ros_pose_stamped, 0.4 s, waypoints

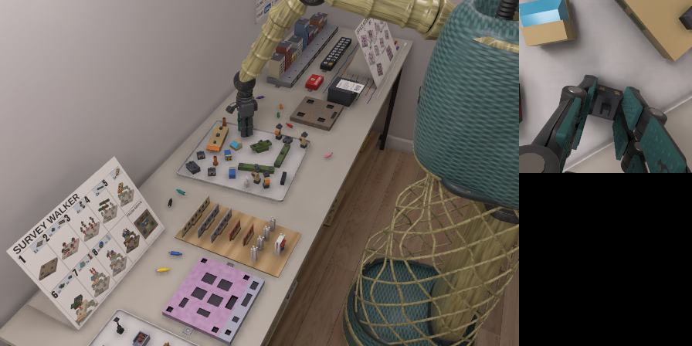R 828 -218 34, 0 0 -100, 57 -82 1, 29. Base. Camera 292 1290 1188, 23 -72 -66, -95 -30 1
pose: {position: {x: 0.8279, y: -0.2179, z: 0.0337}, orientation: {x: 0.954, y: 0.299, z: 0.001, w: 0.003}}
gripper: {position: 0.0293}
base: {forward: 0.0000, left: 0.0000, turn_left: 0.000}

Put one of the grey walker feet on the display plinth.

pose: {position: {x: 0.8193, y: -0.2304, z: 0.0514}, orientation: {x: 0.959, y: 0.282, z: 0.000, w: 0.002}}
gripper: {position: 0.0001}
base: {forward: 0.0002, left: 0.0000, turn_left: 0.000}
